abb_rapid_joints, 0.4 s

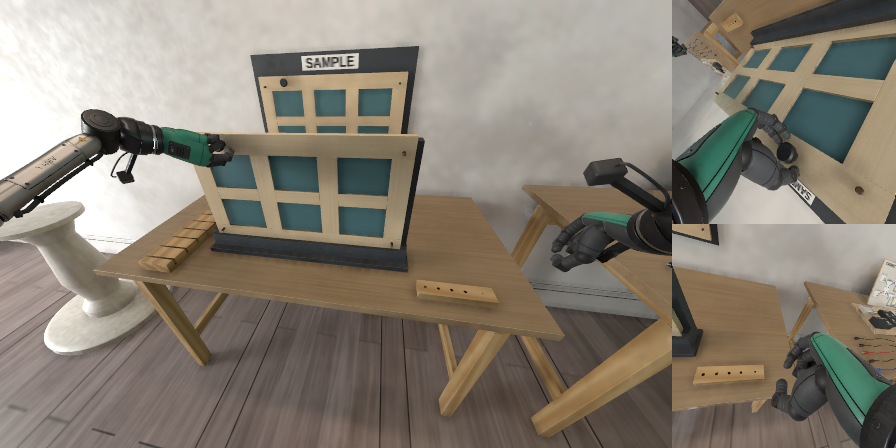R joints 37 61 -9 120 49 -87 64, 533 -312 982, 17 27 -95, 88 -47 2, 8, tips 18 30 106, 18 63 108, 7 43 74, -10 40 66, -21 39 60. L joints 89 64 -60 65 -58 50 19, 717 438 1120, 100 1 -4, 1 86 52, 42, tips 15 -18 125, 24 -75 125, 6 -75 125, -10 -39 64, -21 -39 59. Torso joints 205. Base. Head 10 24. Camera 168 16 1272, 82 16 -56, 17 -98 -3
T_ROB_R: MoveAbsJ [37.1,60.9,-9.3,120.5,49.5,-86.8,64.0], vmax, fine, tool0;
T_ROB_R: g_MoveTo 8.2;
T_ROB_R: Set_thumb [17.7,30.0,106.3];
T_ROB_R: Set_index [17.9,63.4,107.7];
T_ROB_R: Set_middle [6.7,43.0,74.0];
T_ROB_R: Set_ring [-10.0,40.0,66.0];
T_ROB_R: Set_little [-21.2,38.9,59.6];
T_ROB_L: MoveAbsJ [89.5,64.3,-59.7,64.5,-58.4,50.5,19.2], vmax, fine, tool0;
T_ROB_L: g_MoveTo 42.3;
T_ROB_L: Set_thumb [15.1,-18.1,124.6];
T_ROB_L: Set_index [24.1,-75.3,125.4];
T_ROB_L: Set_middle [6.1,-75.5,125.2];
T_ROB_L: Set_ring [-9.6,-39.4,64.2];
T_ROB_L: Set_little [-21.4,-39.4,59.4];
Set_torso [204.8];
Set_base [0.0,0.0,0.0];
Set_head [10.0,24.1];

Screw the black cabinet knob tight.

T_ROB_R: g_MoveTo 8.7;
T_ROB_R: Set_thumb [17.7,29.8,106.1];
T_ROB_R: Set_index [17.9,63.4,107.6];
T_ROB_R: Set_middle [6.7,43.2,73.6];
T_ROB_R: Set_ring [-10.1,39.9,66.0];
T_ROB_R: Set_little [-20.8,39.0,59.6];
T_ROB_L: MoveAbsJ [70.2,60.8,-42.1,59.3,-20.1,45.9,20.7], vmax, fine, tool0;
T_ROB_L: g_MoveTo 42.1;
T_ROB_L: Set_thumb [15.4,-17.6,124.3];
T_ROB_L: Set_ring [-9.6,-40.3,66.1];
T_ROB_L: Set_little [-21.3,-39.5,59.4];
Set_head [9.8,24.1];
